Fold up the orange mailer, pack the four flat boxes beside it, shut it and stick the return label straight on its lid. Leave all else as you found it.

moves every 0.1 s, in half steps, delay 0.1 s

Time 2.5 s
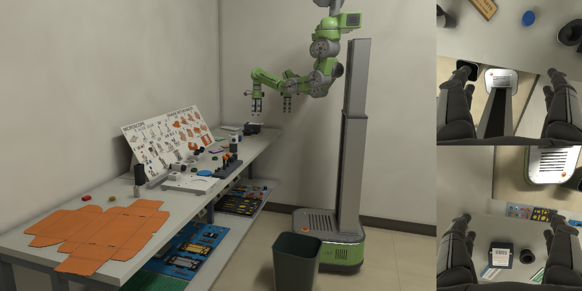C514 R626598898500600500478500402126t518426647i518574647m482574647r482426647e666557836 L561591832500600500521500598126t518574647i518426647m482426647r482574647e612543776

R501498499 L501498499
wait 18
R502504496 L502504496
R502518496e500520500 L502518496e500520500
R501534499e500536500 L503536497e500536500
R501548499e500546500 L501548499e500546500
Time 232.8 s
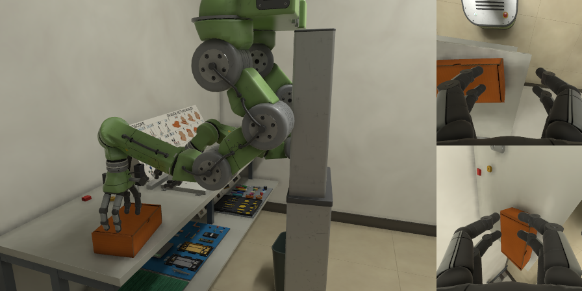C514 R447606556430571511570571490030t519477647i518523647m482522647r482477647e566576551 L428611486501600500472500404090t518553647i518447646m482447647r482553646e497564457

B479471493
B476467492
B472462491
B468457490
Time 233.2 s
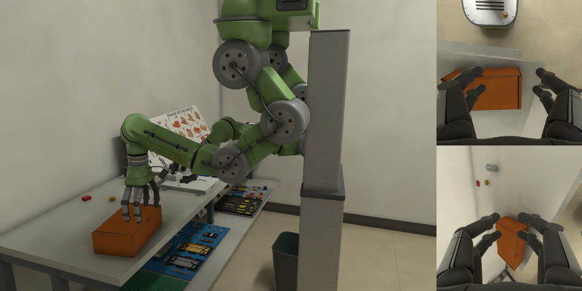C514 R464606569430571512570571488030t519477647i518523647m482522647r482477647e581576561 L442611500500600500470500405090t518553647i518447646m482447647r482553646e509564468

B465454489
B463450488
B461447487
B459444487
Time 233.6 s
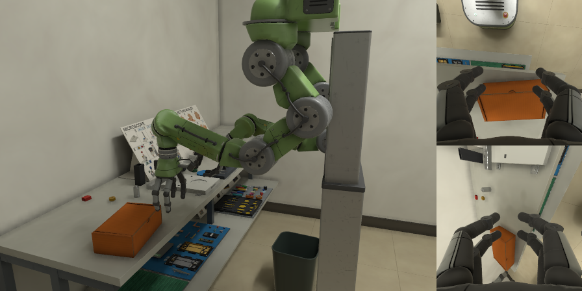C514 R489606588431571515569571486030t519477647i518523647m482522647r482477647e605576574 L464611520500600500466500406090t518553647i518447646m482447647r482553646e529564485

B458443487
B457441486
B456441485
B456441486
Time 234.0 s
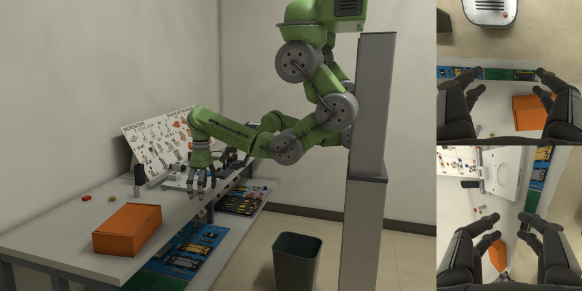C514 R518606609431571517569571483030t519477647i518523647m482522647r482477647e632576590 L491611541500600500462500407090t518553647i518447646m482447647r482553646e554564504

B456442486
B457443487
B458444487
B460446487
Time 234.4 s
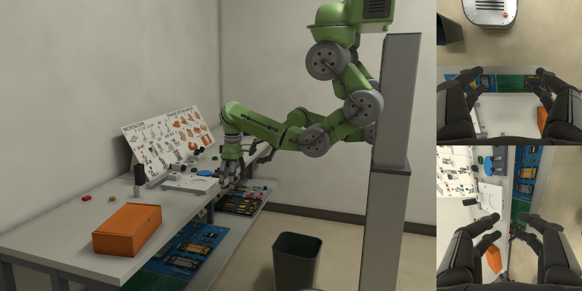C514 R543606625432571520568571480030t519477647i518523647m482522647r482477647e661576604 L514611558500600500459500409090t518553647i518447646m482447647r482553646e579564521

B463449488
B465452489
B468456490
B471461490
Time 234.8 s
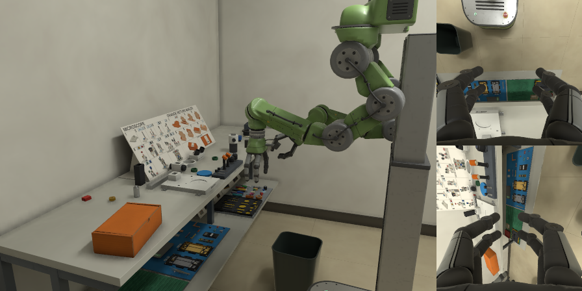C514 R571606641433571522567571478030t519477647i518523647m482522647r482477647e685576615 L539610576500600500456500410090t518553647i518447646m482447647r482553646e600564535

B475466491
B479471493
B482475495
B486481496
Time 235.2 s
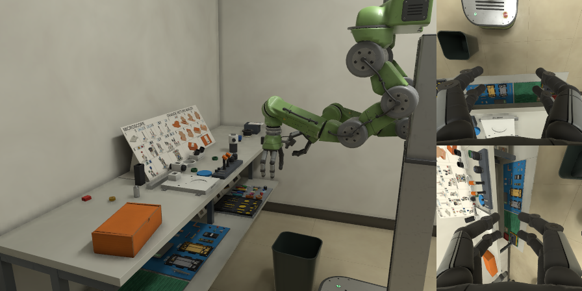C514 R586606649433571524567571476030t519477647i518523647m482522647r482477647e700576621 L553610585500600500454500411090t518553647i518447646m482447647r482553646e614564543

B491488497
B495494498
B499497500
B500495501
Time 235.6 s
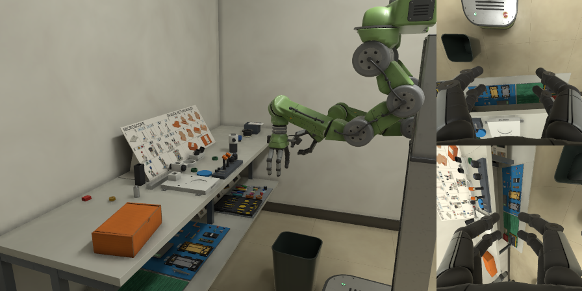C514 R589606651433571524566571476030t519477647i518523647m482522647r482477647e705576623 L555610587500600500454500411090t518553647i518447646m482447647r482553646e618564545

B500490502
B500484502
B500478503
B500473504
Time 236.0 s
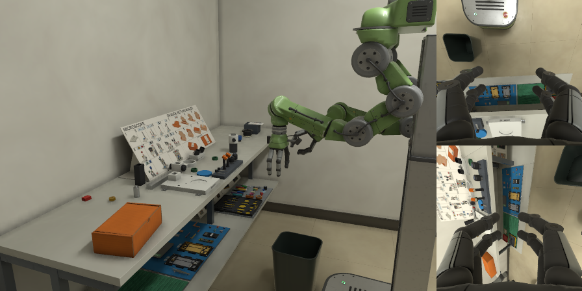C514 R590606655433571524567571477030t519477647i518523647m482522647r482477647e707576629 L557611591500600500454500411090t518553647i518447646m482447647r482553646e620564550

B499468505
B499464506
B500459507
B500455507
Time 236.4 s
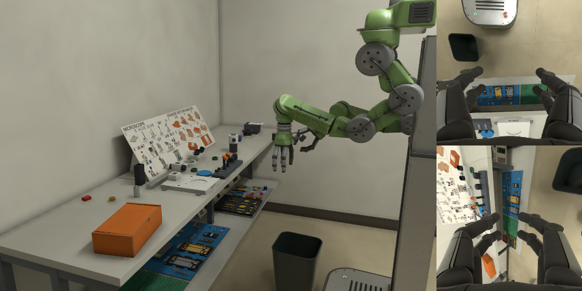C514 R596606668433571523567571478030t519477647i518523647m482522647r482477647e714576643 L565611602500600500456500410090t518553647i518447646m482447647r482553646e628564563

B500451508
B500448508
B500443509
B500440509
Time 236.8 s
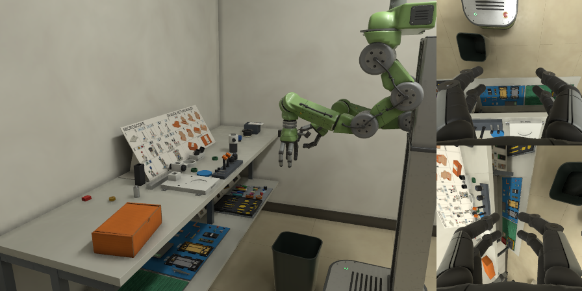C514 R605606686432571521568571479030t519477647i518523647m482522647r482477647e722576664 L574611620500600500458500409090t518553647i518447646m482447647r482553646e639564581

B500438510
B500436511
B500434511
B500432511
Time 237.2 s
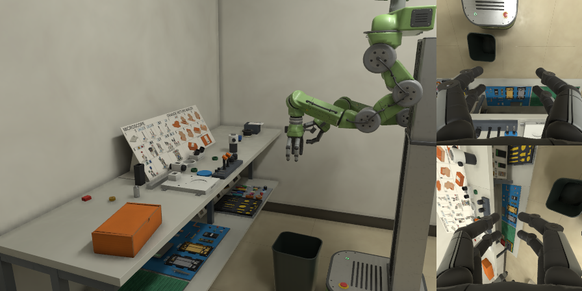C514 R615606711432571518568571482030t519477647i518523647m482522647r482477647e732576689 L587611644500600500461500408090t518553647i518447646m482447647r482553646e651564605

B499431511
B499431511
B500431511
B500431511
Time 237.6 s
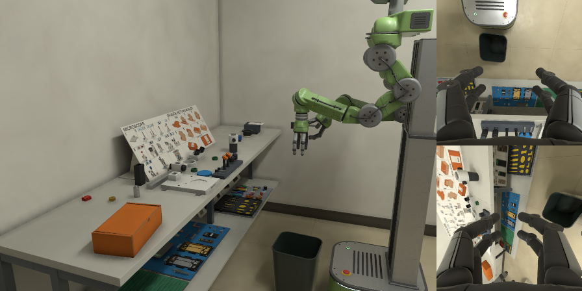C514 R625606736431571516569571484030t519477647i518523647m482522647r482477647e742576718 L599610668500600500464500407090t518553647i518447646m482447647r482553646e664564631

B500432511
B500433510
B500434510
B500436510
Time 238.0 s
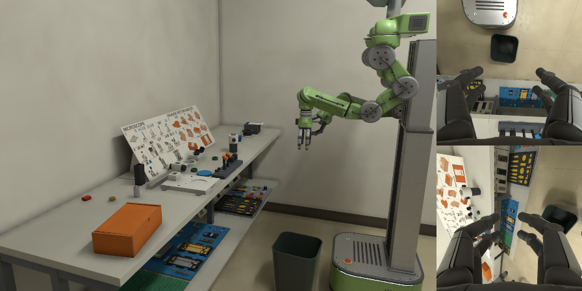C514 R632606757431571514569571486030t519477647i518523647m482522647r482477647e751576746 L608611688500600500467500406090t518553647i518447646m482447647r482553646e676564656

B500439510
B500442510
B500445509
B500448508
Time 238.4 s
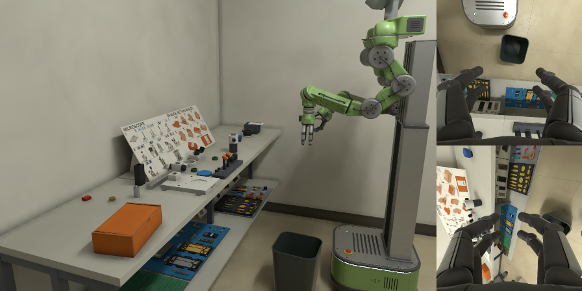C514 R640606781430571512570571488030t519477647i518523647m482522647r482477647e758576770 L618610711500600500470500405090t518553647i518447646m482447647r482553646e686564679

B499452507
B499457507
B500461507
B500466506
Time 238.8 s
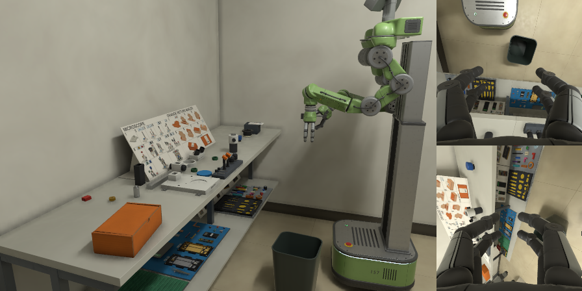C514 R644606795430571511570571489030t519477647i518523647m482522647r482477647e763576789 L623610725500600500471500404090t518553647i518447646m482447647r482553646e692564696

B500470505
B500475504
B500481503
B500487502
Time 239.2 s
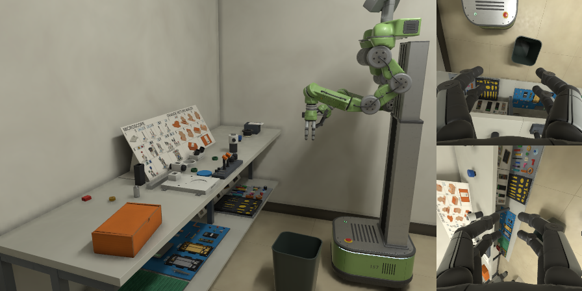C514 R646606804430571510570571490030t519477647i518523647m482522647r482477647e765576800 L626611734500600500473500404090t518553647i518447646m482447647r482553646e696564706

B500492501
hold
hold
hold
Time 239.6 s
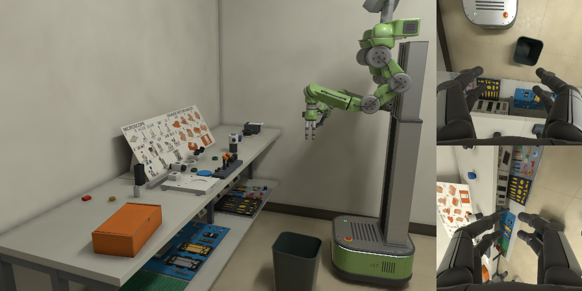C514 R646606805430571510570571490030t519477647i518523647m482522647r482477647e766576802 L627611735500600500473500404090t518553647i518447646m482447647r482553646e697564708

hold
hold
hold
hold
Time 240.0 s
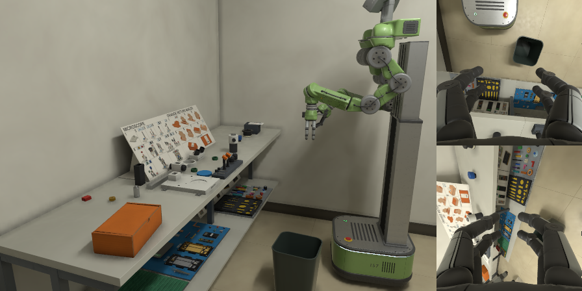C514 R646606805430571510570571490030t519477647i518523647m482522647r482477647e766576802 L627611736500600500473500404090t518553647i518447646m482447647r482553646e697564708

B504497499
B512492496
B520487494
B527482492
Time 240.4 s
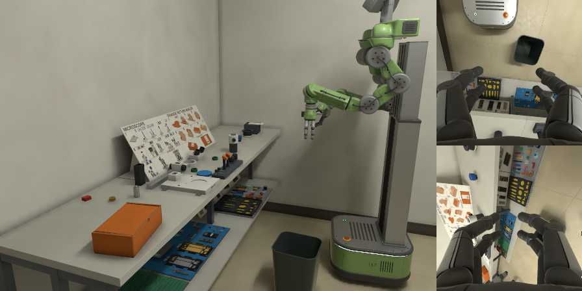C514 R644606809430570511570571490030t519477647i518523647m482522647r482477647e763576806 L624610739500600500472500404090t518553647i518447646m482447647r482553646e693564712

B534478490
B541473487
B546469486
B550466485
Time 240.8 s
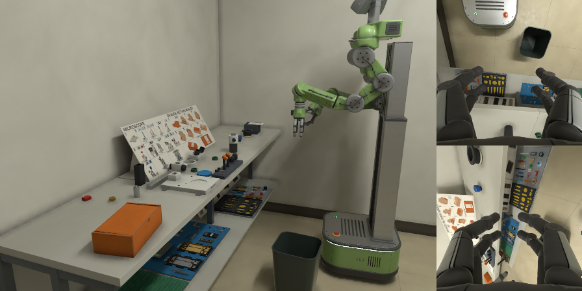C514 R633606828430571513569571487030t519477647i518523647m482522647r482477647e752576820 L611611759500600500468500405090t518553647i518447646m482447647r482553646e679564729

B554464483
B556462482
B558461482
B559460482
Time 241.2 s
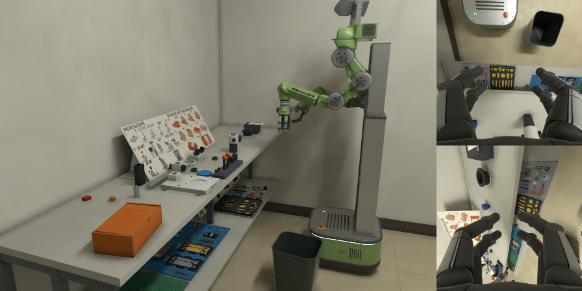C514 R617606859431571517569571483030t519477647i518523647m482522647r482477647e738576841 L591611792500600500463500407090t518553647i518447646m482447647r482553646e660564754

B558461482
B557462482
B554464483
B551466484
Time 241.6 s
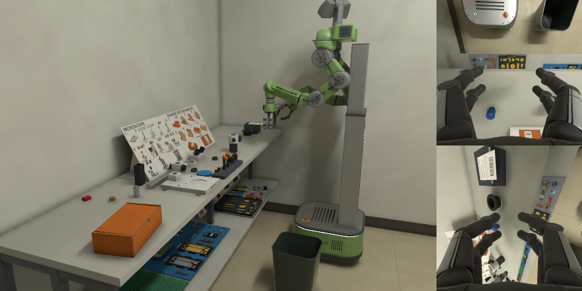C514 R606607885432571520568571480030t519477647i518523647m482522647r482477647e724576863 L577611818500600500459500409090t518553647i518447646m482447647r482553646e642564780

B546469486
B541472487
B534477489
B528482491
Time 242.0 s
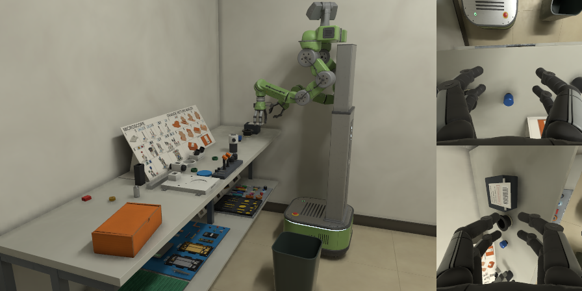C514 R598607906433571522567571477030t519477647i518523647m482522647r482477647e715576880 L566611841500600499455500411090t518553647i518447646m482447647r482553646e630564800

B521486494
B513491496
hold
hold
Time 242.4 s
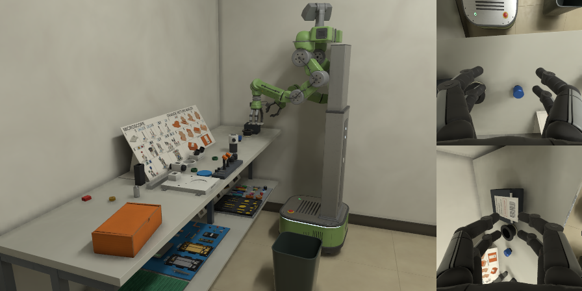C514 R595607914433571523567571476030t519477647i518523647m482522647r482477647e712576886 L562611850500600499454500411090t518553647i518447646m482447647r482553646e626564807

hold
R494510497e489520500 Le497508503
R484524504
R479530506
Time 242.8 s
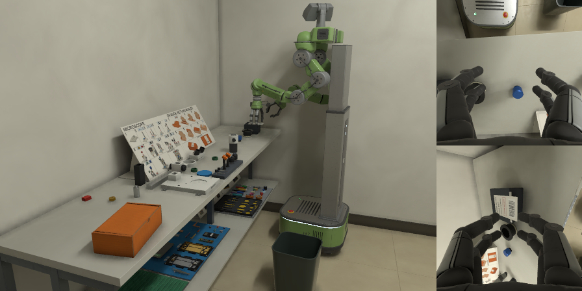C514 R595609913433571524567571477030t519477647i518523647m482522647r482477647e711579886 L563611848500600500454500411090t518553647i518447646m482447647r482553646e625565807

R480528505
R487524501
R494512500
R499504499
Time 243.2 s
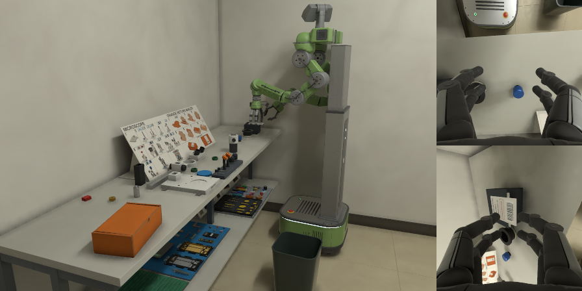C514 R591614914433571523567571477030t519477647i518523647m482522647r482477647e708580887 L563611849500600500454500411090t518553647i518447646m482447647r482553646e625565808

hold
hold
hold
hold
hold
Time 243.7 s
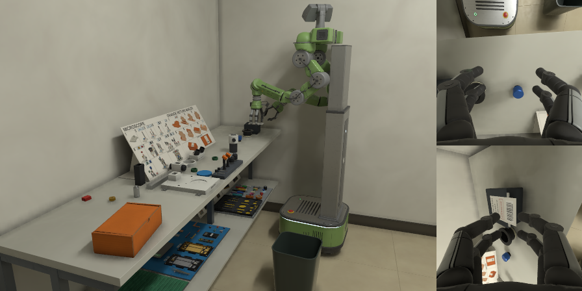C514 R591614914433571524567571477030t519477647i518523647m482522647r482477647e708581887 L563611849500600500454500411090t518553647i518447646m482447647r482553646e625565808

R500498500
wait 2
R500500500
hold
R500504500501500501500
R501528501504498510500
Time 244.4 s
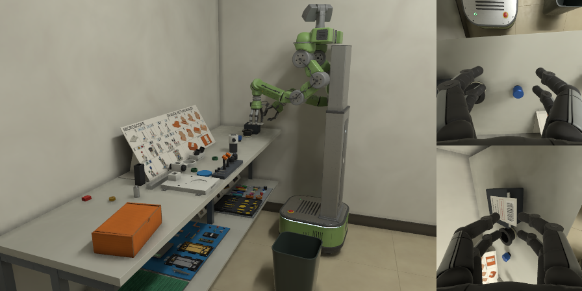C514 R591614914433570524566571477030t519477647i518523647m482522647r482477647e708581887 L563611849500600500454500411090t518553647i518447646m482447647r482553646e625565808

R498552504505496517500
R488556508505496517500
R476546509504498513500
R471530510
